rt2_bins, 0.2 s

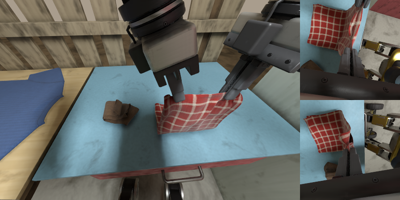R 288 -149 363, -6 12 -99, -97 -24 3, 3. L 274 -42 366, 2 -38 -93, -99 -14 4, 3. Base. Head 3 46. Camera 120 4 504, 70 4 -72, 5 -100 0

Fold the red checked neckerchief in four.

0 108 125 101 126 145 135 243 107 125 101 125 146 126 255 128 128 128 128 128
